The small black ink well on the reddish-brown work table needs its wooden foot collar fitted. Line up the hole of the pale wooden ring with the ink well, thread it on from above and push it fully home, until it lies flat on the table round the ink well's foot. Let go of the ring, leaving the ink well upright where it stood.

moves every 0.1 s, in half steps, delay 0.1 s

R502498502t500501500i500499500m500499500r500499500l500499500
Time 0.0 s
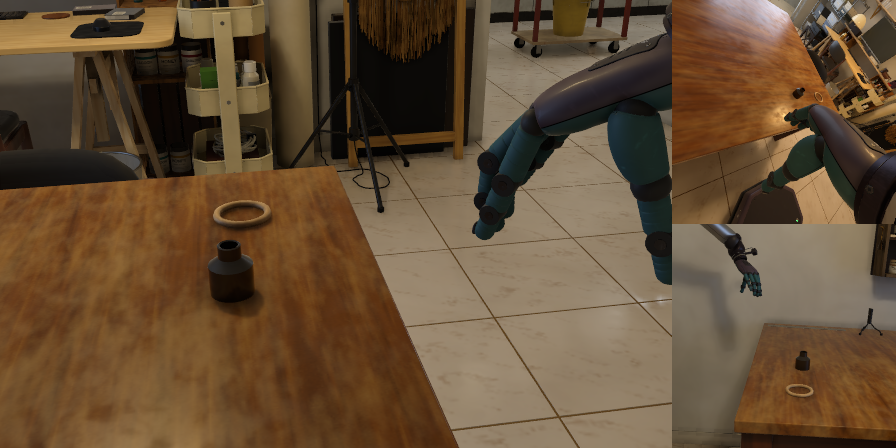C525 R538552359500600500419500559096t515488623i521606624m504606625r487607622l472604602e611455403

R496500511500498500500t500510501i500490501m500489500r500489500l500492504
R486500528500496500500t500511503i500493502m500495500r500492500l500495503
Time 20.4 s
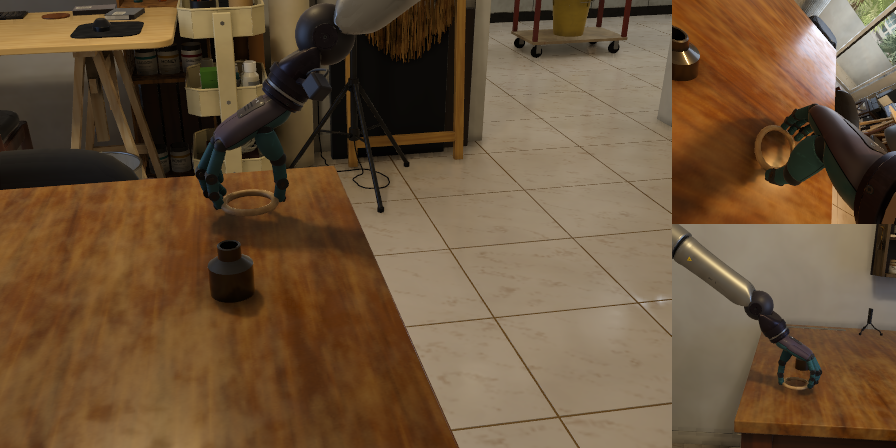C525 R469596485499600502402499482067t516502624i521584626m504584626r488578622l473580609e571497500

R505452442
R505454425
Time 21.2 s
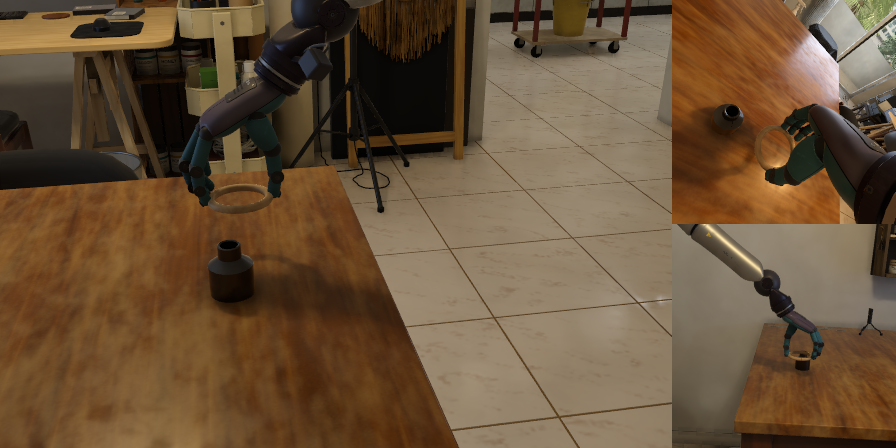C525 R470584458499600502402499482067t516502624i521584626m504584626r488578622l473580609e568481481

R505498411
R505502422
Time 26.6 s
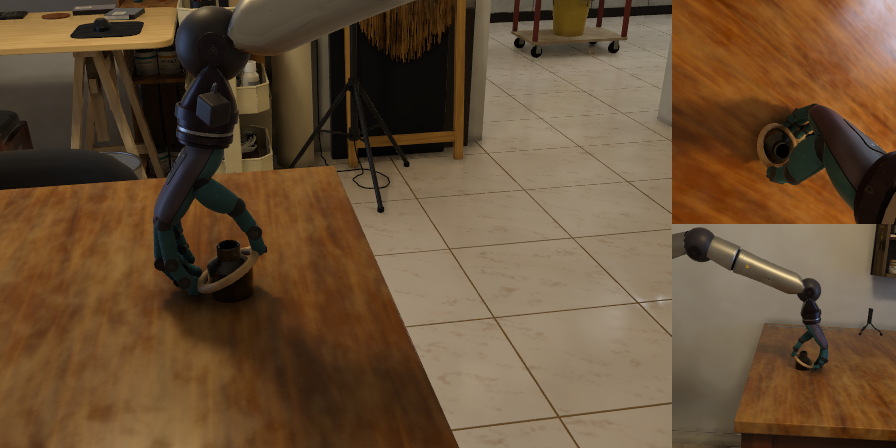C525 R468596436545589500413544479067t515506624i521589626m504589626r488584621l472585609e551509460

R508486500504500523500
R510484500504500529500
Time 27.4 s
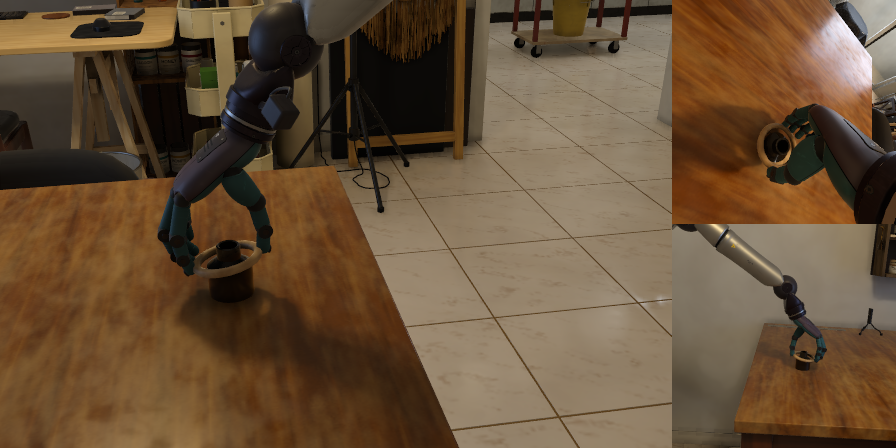C525 R469592436512599504403513481067t515506624i521589626m504589626r488584621l472585609e559486463

R508478502502500521500
R504476501
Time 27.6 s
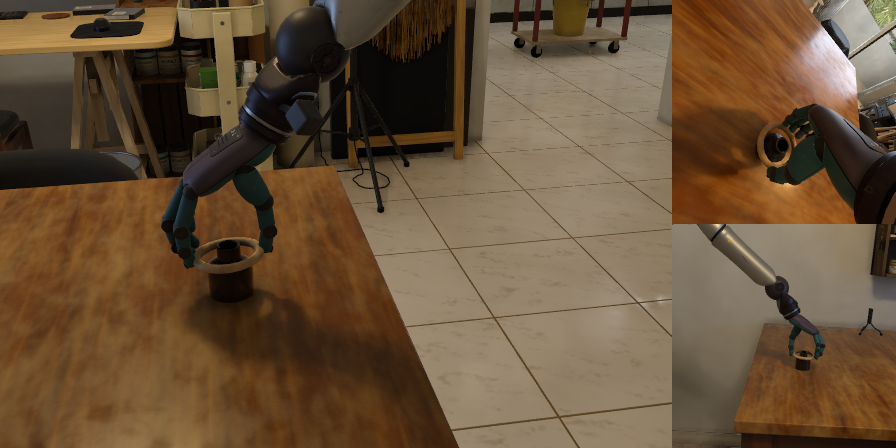C525 R470591436502600505402503481067t515506624i521589626m504589626r488584621l472585609e561481459

R502474500
R502476500
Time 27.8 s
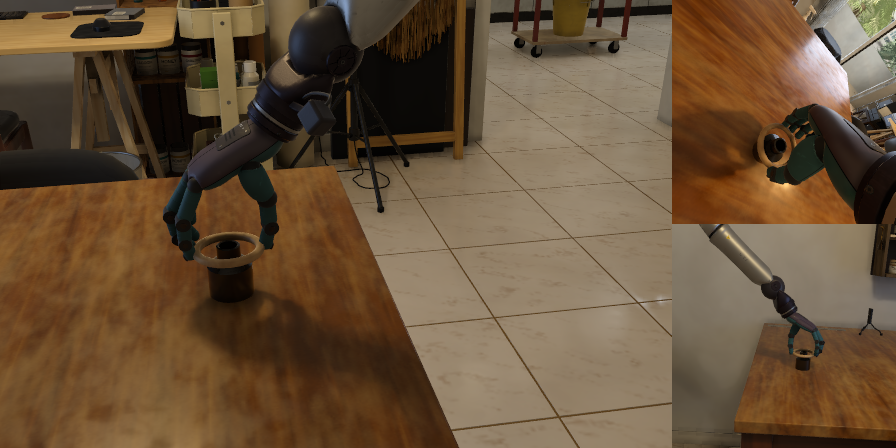C525 R470589436498600506402499481067t515506624i521589626m504589626r488584621l472585609e563479457

R502482500
hold
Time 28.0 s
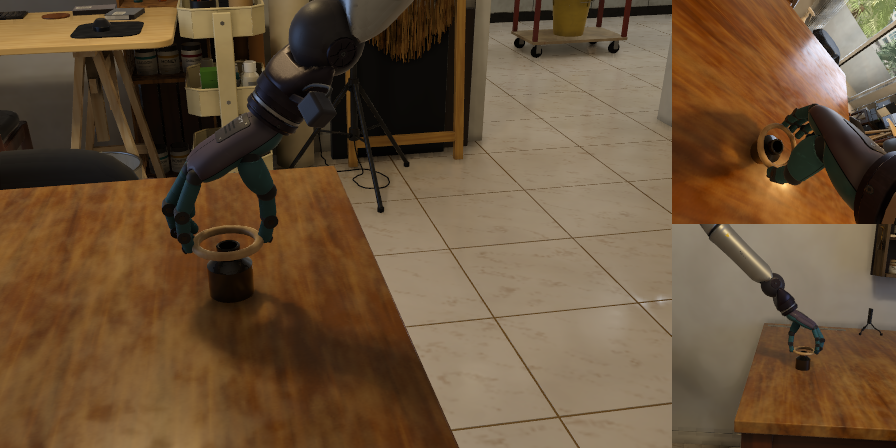C525 R470587436498600506402499481067t515506624i521589626m504589626r488584621l472585609e563478457

hold
hold
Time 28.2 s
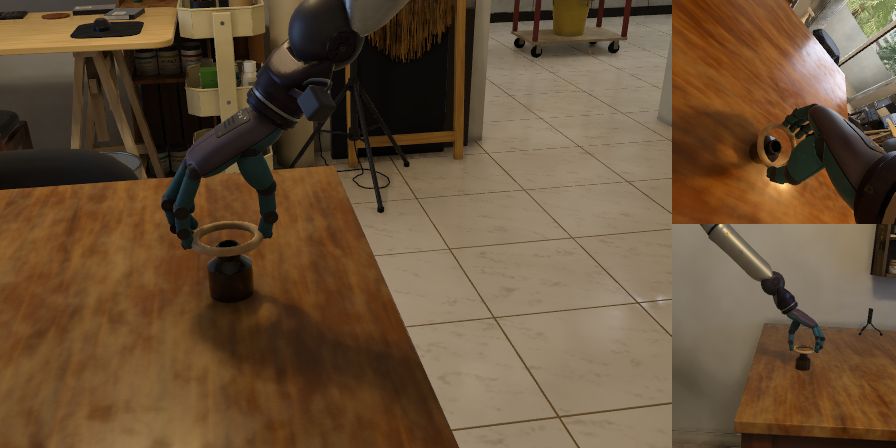C525 R470586436498600506402499481067t515506624i521589626m504589626r488584621l472585609e564477457

R504504501
R504512501
R504520499
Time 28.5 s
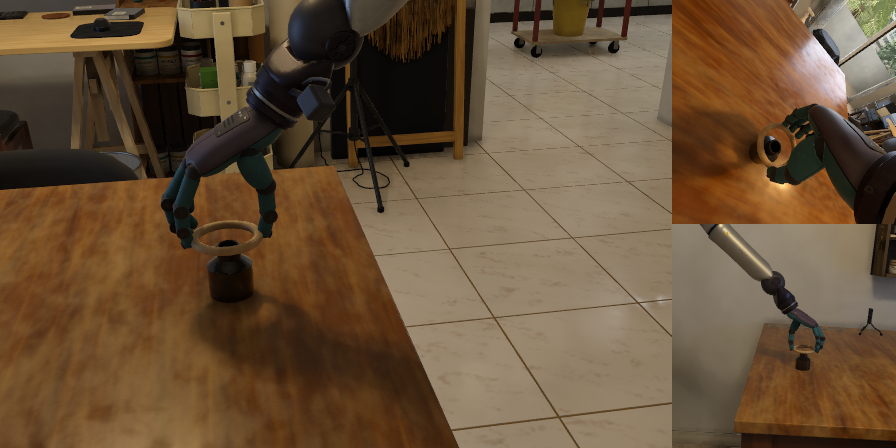C525 R470586436498600506402499481067t515506624i521589626m504589626r488584621l472585609e564477457

R504524499
R502526500
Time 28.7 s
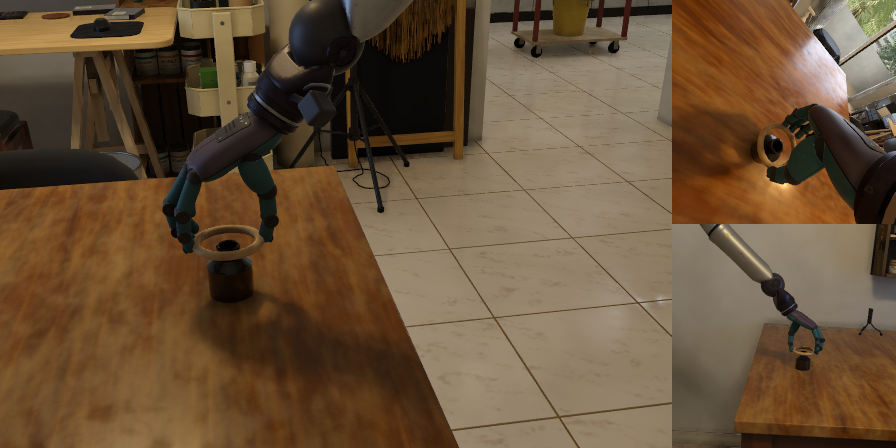C525 R470588436498600506402499481067t515506624i521589626m504589626r488584621l472585609e563478457

R502524500
R502520500
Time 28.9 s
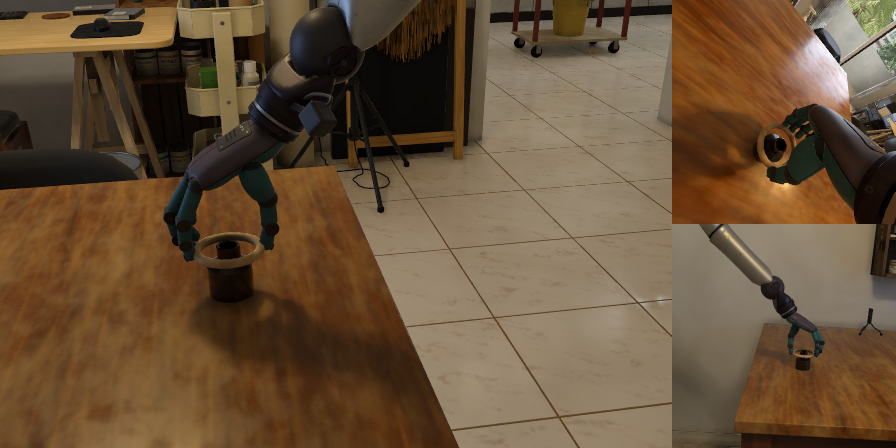C525 R470591436498600506402499481067t515506624i521589626m504589626r488584621l472585609e562480456

R502516500
R504516501
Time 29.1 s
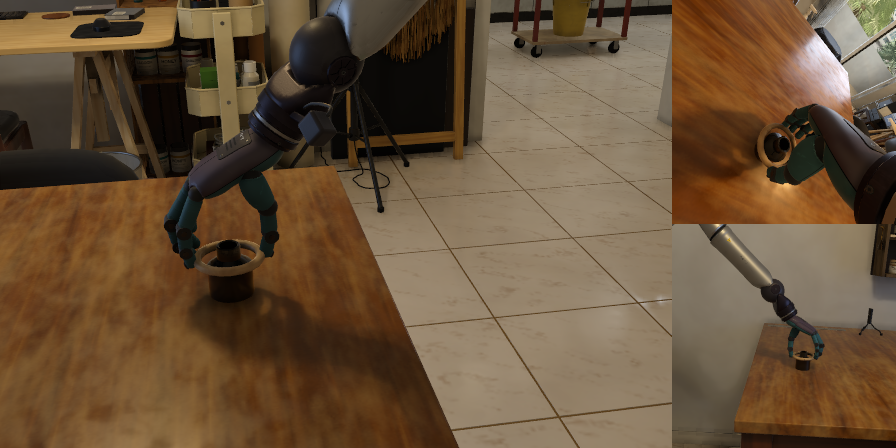C525 R470593436498600506402499481067t515506624i521589626m504589626r488584621l472585609e561481456

R504514501
hold
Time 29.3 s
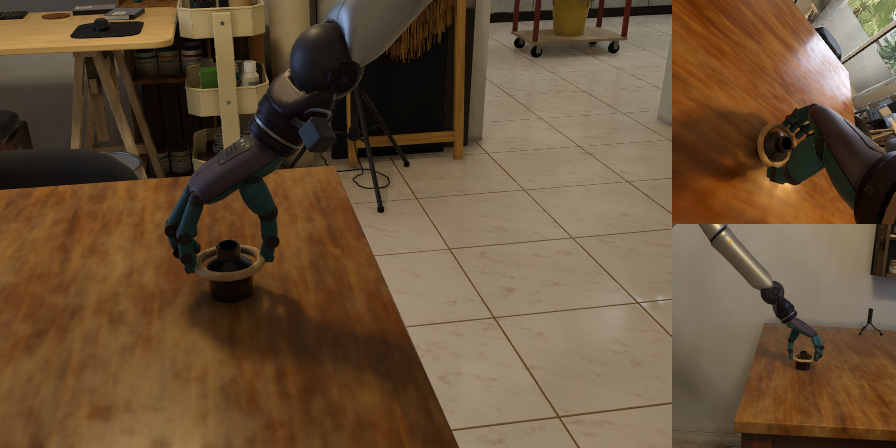C525 R470594436498600506402499481067t515506624i521589626m504589626r488584621l472585609e561482455

R502502500
R502500500
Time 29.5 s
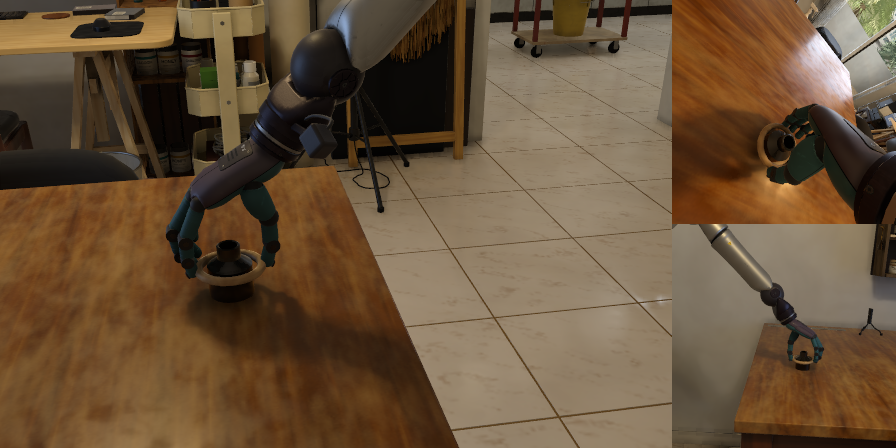C525 R470595436498600506402499481067t515506624i521589626m504589626r488584621l472585609e560482455

hold
hold
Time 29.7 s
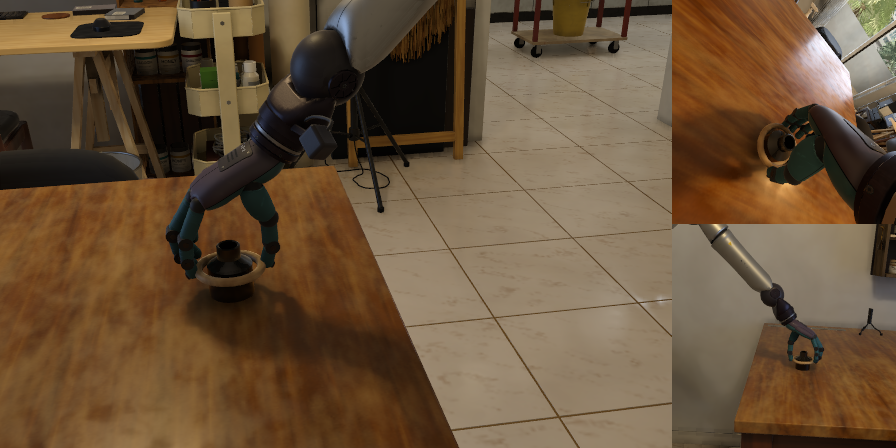C525 R470596436498600506402499481067t515506624i521589626m504589626r488584621l472585609e560483455

R502506500
R502514500
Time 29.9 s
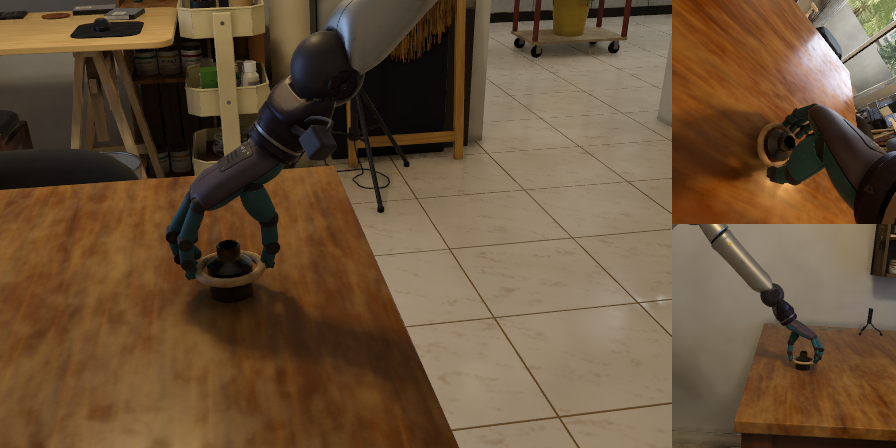C525 R470596436498600506402499481067t515506624i521589626m504589626r488584621l472585609e560483455

R502522500
R504524501
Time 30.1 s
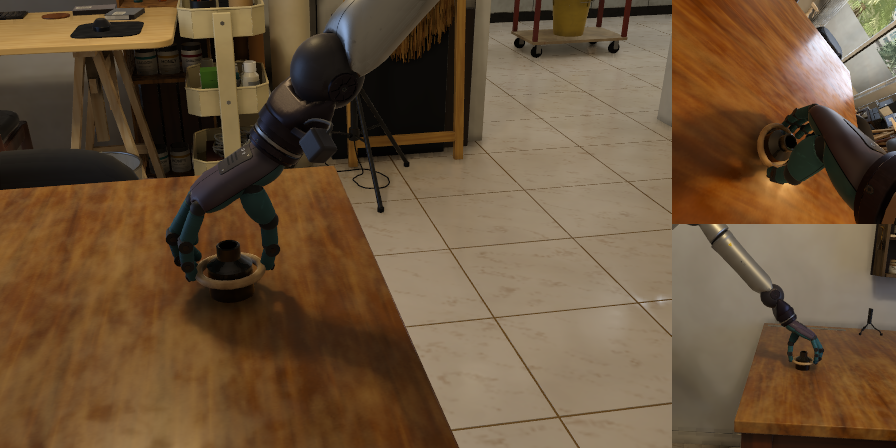C525 R470597436498600506402499481067t515506624i521589626m504589626r488584621l472585609e560484454

R504522501
R502518500
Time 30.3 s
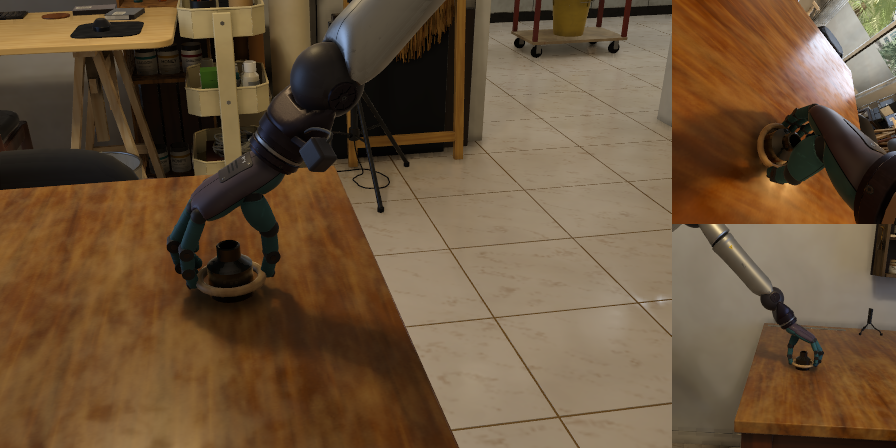C525 R470599436498600506402499481067t515506624i521589626m504589626r488584621l472585609e559485454

R502512500
hold
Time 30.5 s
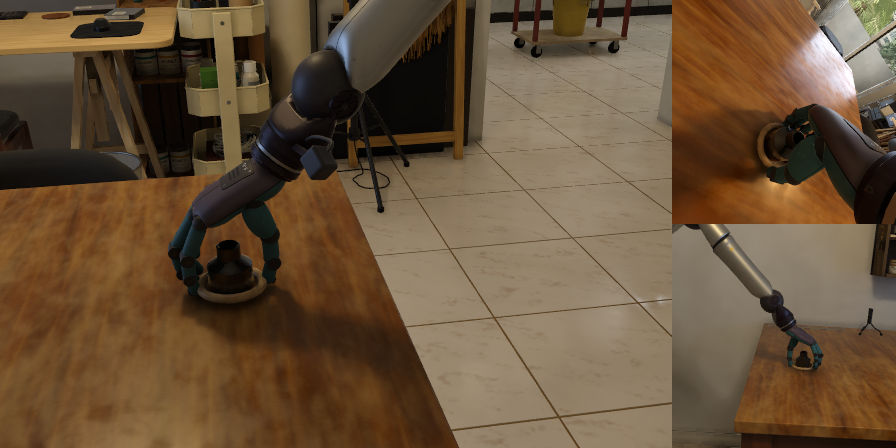C525 R470601436498600506402499481067t515506624i521589626m504589626r488584621l472585609e559486454

hold
R502498500
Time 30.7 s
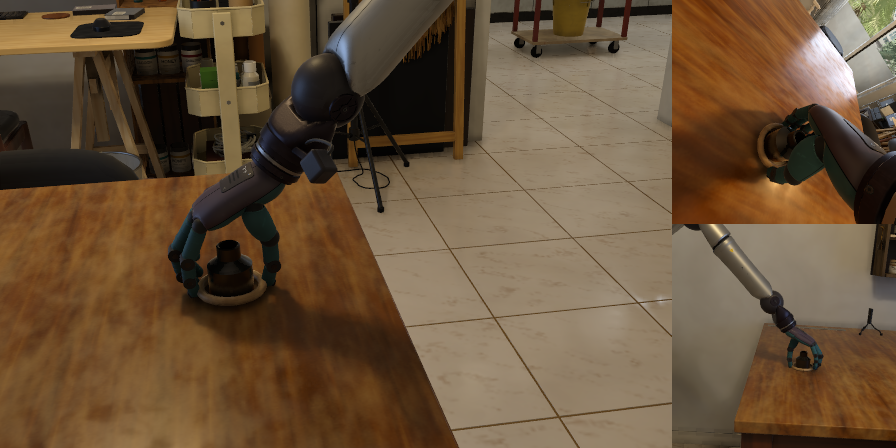C525 R470601436498600506402499481067t515506624i521589626m504589626r488584621l472585609e558486453

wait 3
Rt501504500
Rt500502500i500499500m500499500
Rt500499500i500501500m500501500r500501500l500501500
Rt500497500i500503500m500503500r500503500l500503500
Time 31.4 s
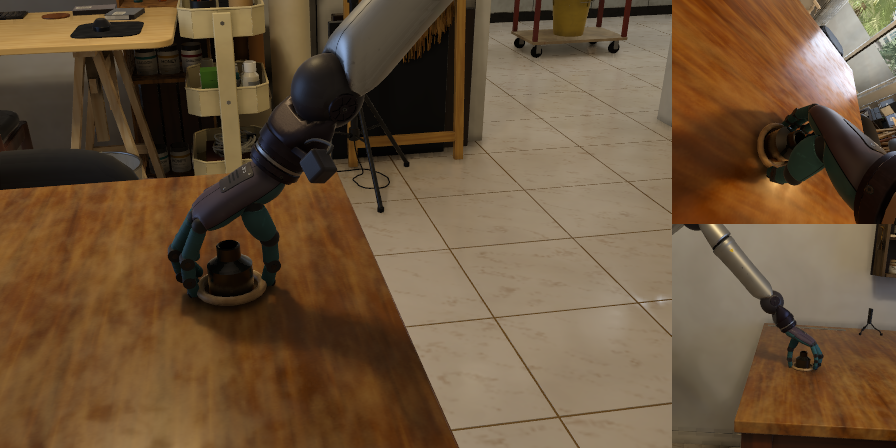C525 R470601436498600506402499481068t515506624i521589626m504589626r488584621l472585609e558486453

Rt500495500i500505500m500505500r500505500
Rt500492500i500508500m500506500r500511500l500507498
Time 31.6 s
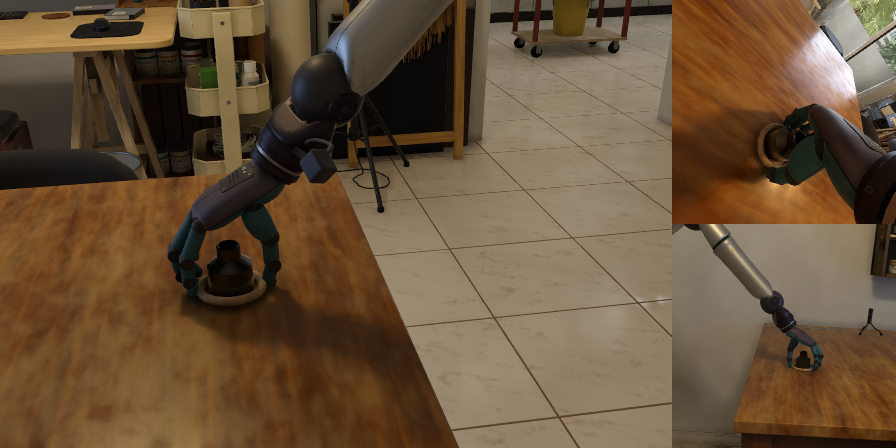C525 R470601436498600506402499481070t515505624i521590626m504590626r488585621l472587609e558486453

Rt500494500i500504500l500507498
Rt500497500i500501500
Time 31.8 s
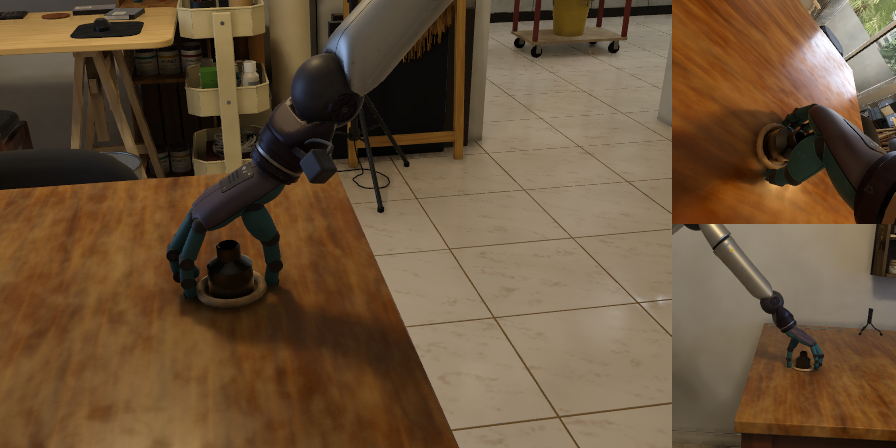C525 R470602436498600506402499481081t515499624i521596626m504594626r488592622l472591608e558486453

Rl500504499
R502490500
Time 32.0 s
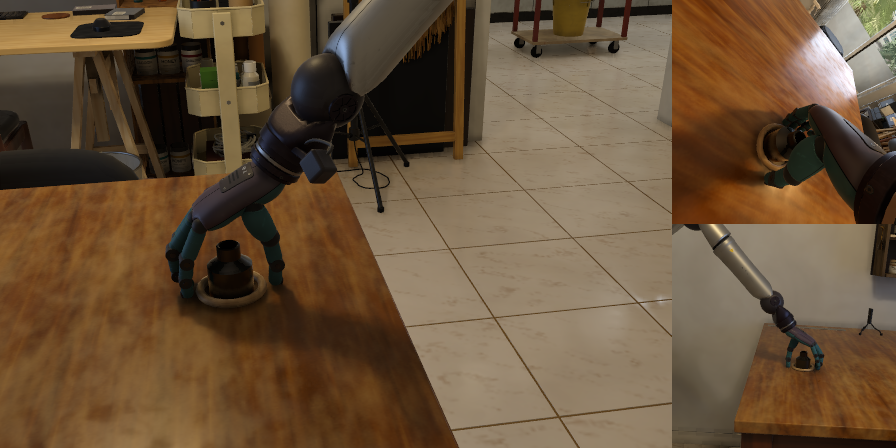C525 R470602436498600506402499481083t515497624i521596626m504596626r488595621l472595607e558486453

R504480501
R504458501
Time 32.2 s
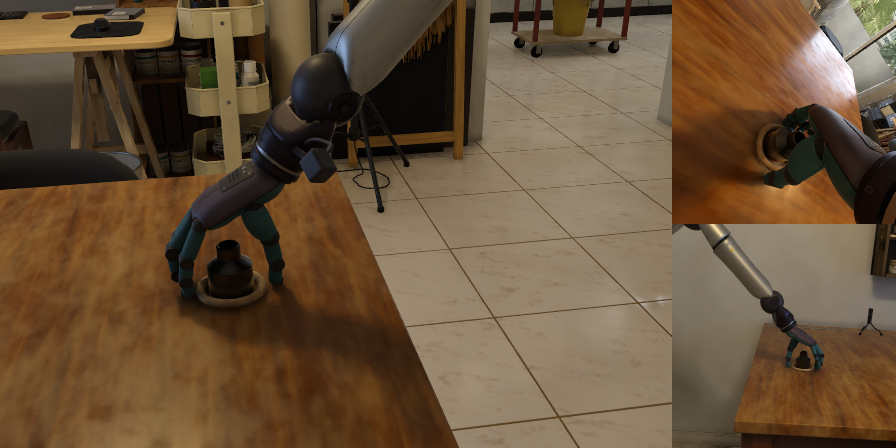C525 R470600436498600506402499481083t515498624i521596626m504596626r488596621l472595607e559485454

R506440501
R510416502
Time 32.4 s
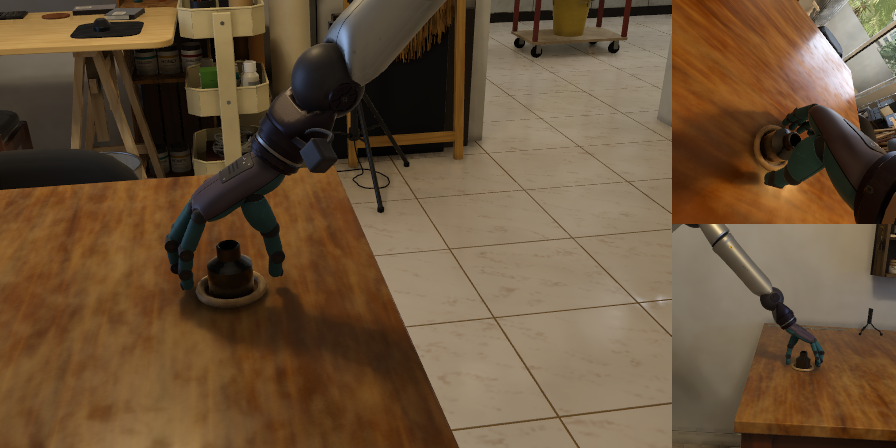C525 R470597436498600506402499481083t515498624i521596626m504596626r488596621l472595607e559484454

R514400503
R520386502
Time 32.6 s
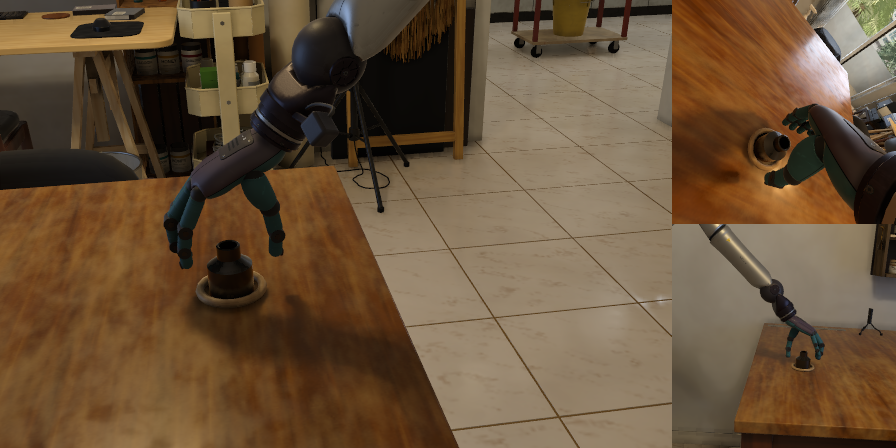C525 R471588436498600506402499481083t515498624i521596626m504596626r488596621l472595607e564477456

R527384505
R533392507
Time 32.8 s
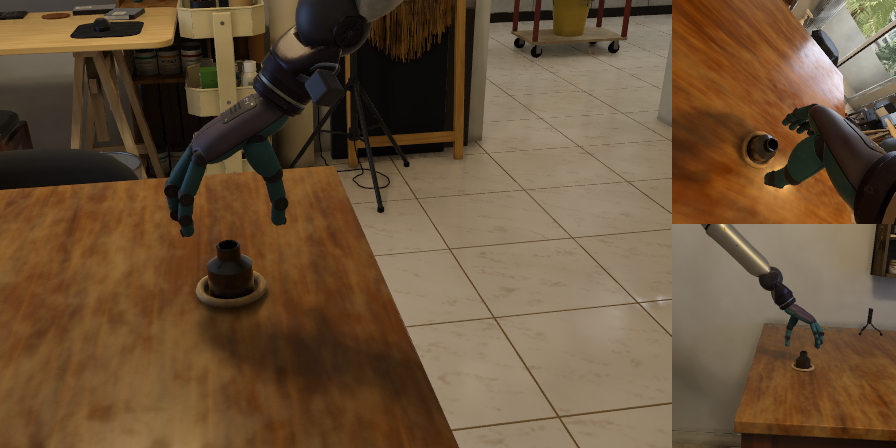C525 R472580437497600506402499481083t515498624i521596626m504596626r488596621l472595607e566474457

R537406507
R537428507
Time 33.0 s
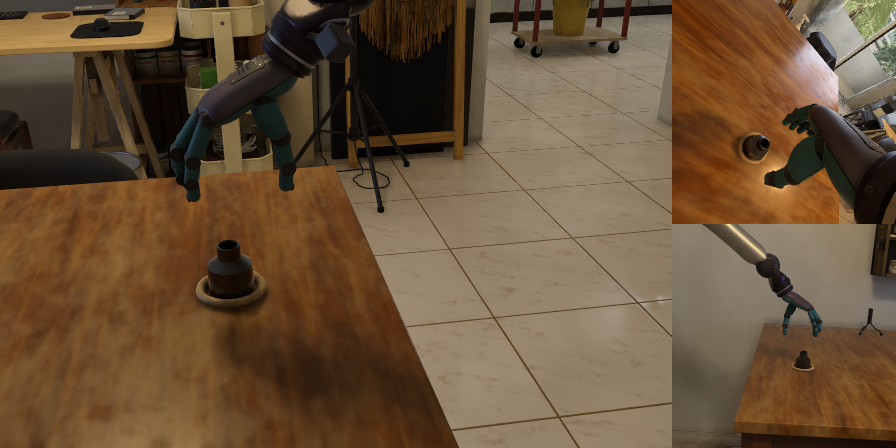C525 R475571437497600506402499481083t515498624i521596626m504596626r488596621l472595607e571468459

R533446507
R522468504
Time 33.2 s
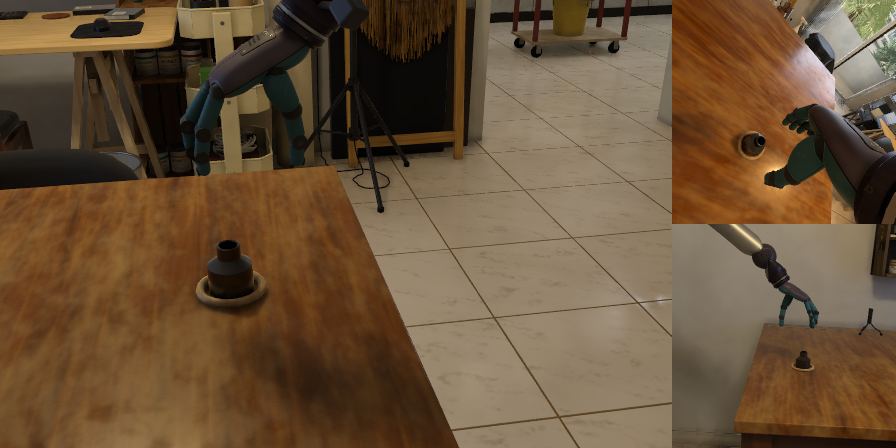C525 R478565438497600506402499481083t515498624i521596626m504596626r488596621l472595607e576463460

R512482502
hold
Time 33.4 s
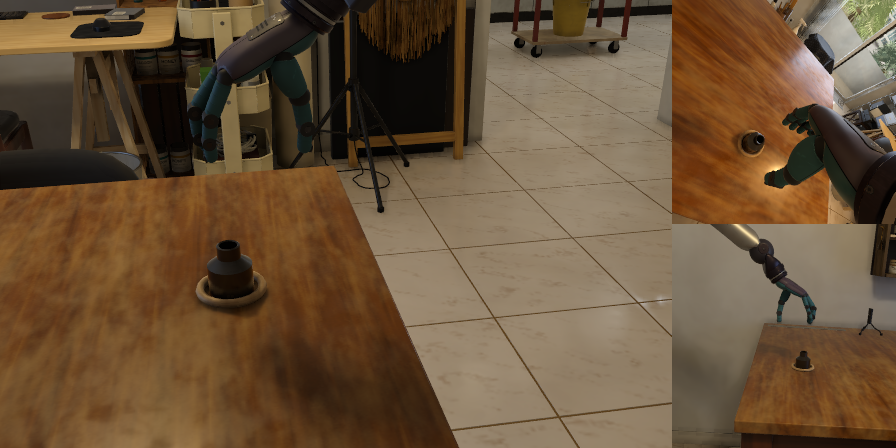C525 R480562438498600506402499481083t515498624i521596626m504596626r488596621l472595607e578461461

hold
hold
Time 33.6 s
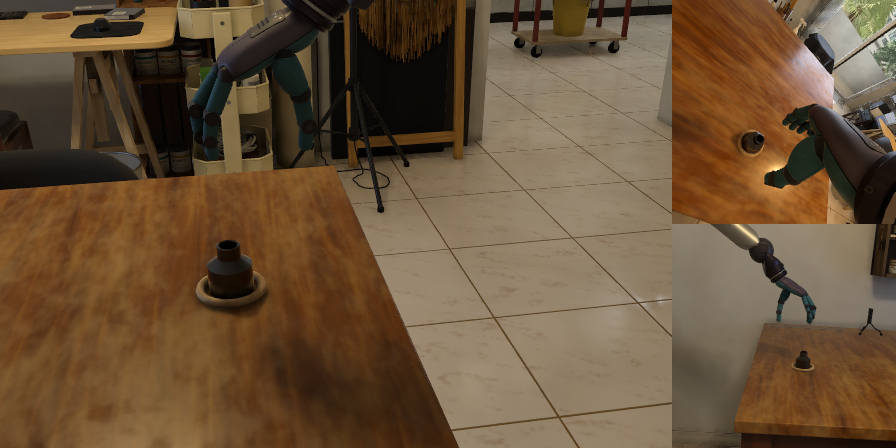C525 R480562438498600506402499481083t515498624i521596626m504596626r488596621l472595607e579460461

hold
hold
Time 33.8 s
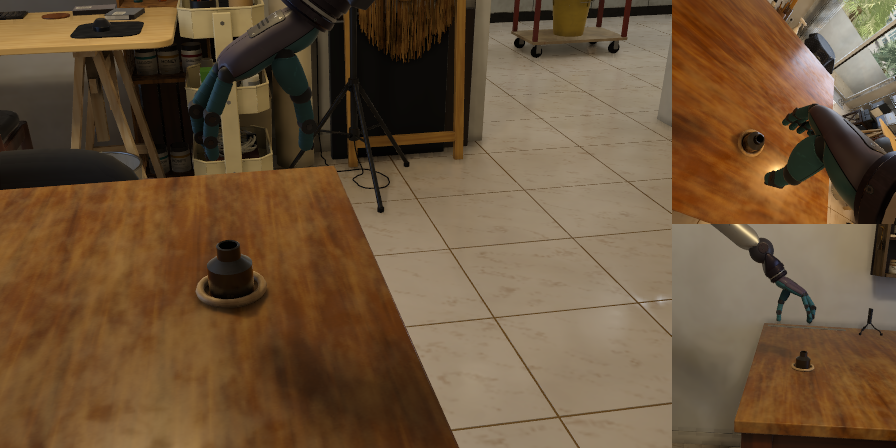C525 R480562438498600506402499481083t515498624i521596626m504596626r488596621l472595607e579460461

hold
hold
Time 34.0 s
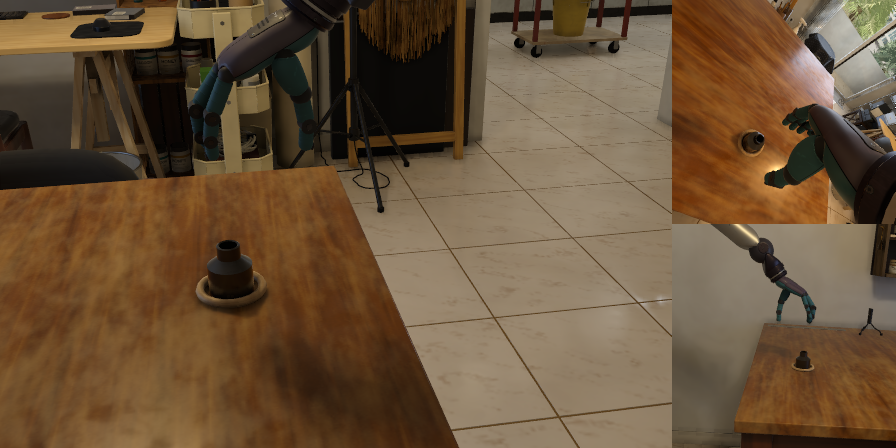C525 R480562438498600506402499481083t515498624i521596626m504596626r488596621l472595607e579460461

hold
hold
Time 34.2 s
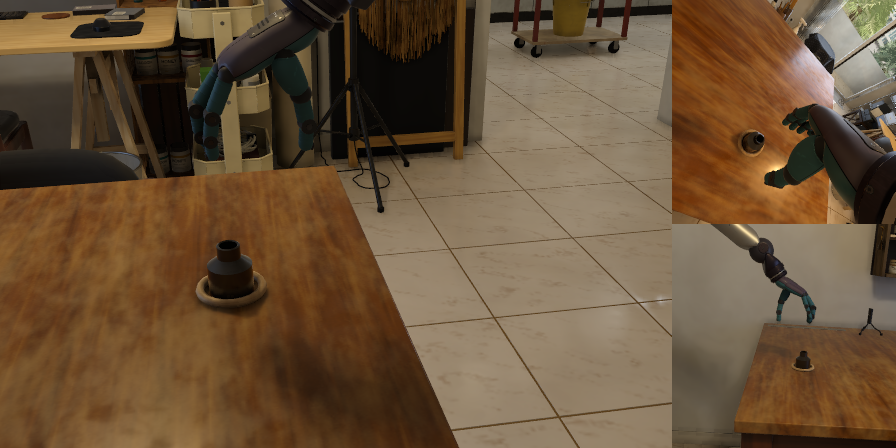C525 R480562438498600506402499481083t515498624i521596626m504596626r488596621l472595607e579460461

done
